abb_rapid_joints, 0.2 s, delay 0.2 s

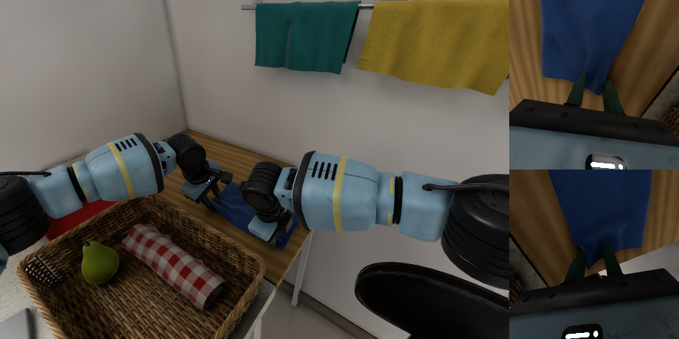R joints 111 0 -104 74 78 -79 11, 550 27 926, 27 -12 -96, 87 -39 29, 30. L joints 100 36 -85 75 77 -70 -74, 642 222 928, 27 -12 -95, -87 39 -30, 30. Torso joints 457. Base. Head 10 35. Camera 169 15 1391, 81 14 -57, 17 -99 0
T_ROB_R: MoveAbsJ [111.4,0.3,-104.5,74.3,77.8,-79.3,11.3], vmax, fine, tool0;
T_ROB_R: g_MoveTo 30.2;
T_ROB_L: MoveAbsJ [100.3,35.5,-85.4,75.4,77.5,-70.0,-73.6], vmax, fine, tool0;
T_ROB_L: g_MoveTo 30.0;
Set_torso [457.3];
Set_base [0.0,0.0,0.0];
Set_head [9.9,35.0];

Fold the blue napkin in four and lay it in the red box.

T_ROB_R: MoveAbsJ [110.9,1.0,-100.8,73.3,83.4,-81.3,7.9], vmax, fine, tool0;
T_ROB_L: MoveAbsJ [102.2,34.5,-85.6,73.9,80.8,-77.4,-74.8], vmax, fine, tool0;
Set_head [9.8,34.8];
